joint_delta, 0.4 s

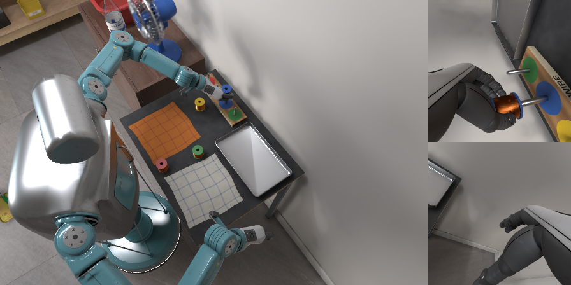R joints 75 56 -67 109 55 -73 46, 542 -256 211, 0 0 -100, 99 10 0, 96, tips 15 -12 123, 21 106 124, 4 106 125. L joints 48 74 -65 105 19 -26 4, 550 412 117, 57 45 -69, -64 77 -3, 34, tips 16 -22 124, 22 -69 125, 4 -72 125. Torso joints 325. Base. Camera 419 -421 1250, 4 46 -89, 99 -12 -2

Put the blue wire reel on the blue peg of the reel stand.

L463476513474446514532485t501475493i499514496m501509497 B500500500
